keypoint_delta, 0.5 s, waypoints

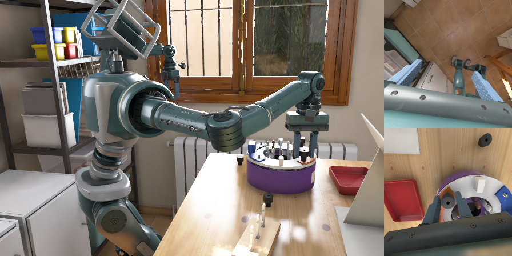R 321 345 922, -2 100 -1, -100 -2 2, 32. L -111 278 1649, 0 100 0, 48 0 -88, 110. Base. Camera 465, -1 27 96, 100 3 0

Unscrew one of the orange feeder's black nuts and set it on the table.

R500500500486500490513500512 L500500500 B500500500
